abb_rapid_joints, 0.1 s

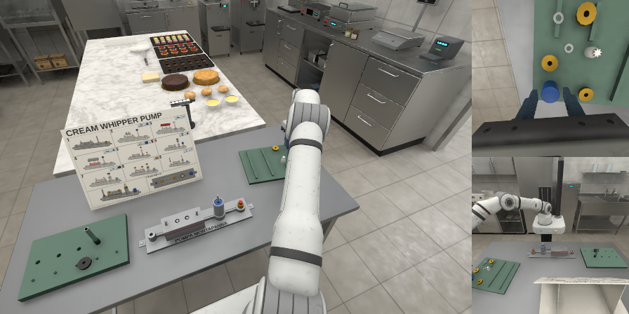R joints 35 64 51 0 65 -35, 657 -418 50, 0 0 -100, -1 100 0, 45. Torso joints 578. Base. Camera 1 119 715, 68 -27 -68, -37 -93 0
MoveAbsJ [35.0,63.6,50.9,0.0,65.3,-35.4], vmax, fine, tool0;
g_MoveTo 45.3;
Set_torso [578.0];
Set_base [0.0,0.0,0.0];

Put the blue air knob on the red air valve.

MoveAbsJ [35.0,63.9,50.8,0.0,65.1,-35.4], vmax, fine, tool0;
